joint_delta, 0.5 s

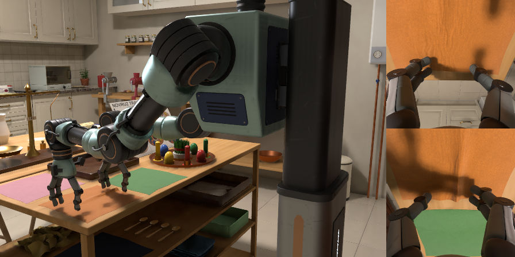R joints 43 -14 49 -9 -94 9, 617 -101 788, -2 2 -100, 100 0 -2, 74, tips 0 -46 146, 12 45 147, -12 44 147. L joints 44 -13 48 -8 -94 9, 619 104 789, -2 -3 -100, -100 0 2, 73, tips 0 46 146, 12 -44 147, -12 -44 147. Torso joints 691. Base. Camera -322 814 1226, 54 -82 -18, -84 -55 0

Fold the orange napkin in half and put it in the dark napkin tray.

R496502493503515499501t500500500i500500500m500501500 L507504473504524501501t500500500i500501500m500500500 B500500500
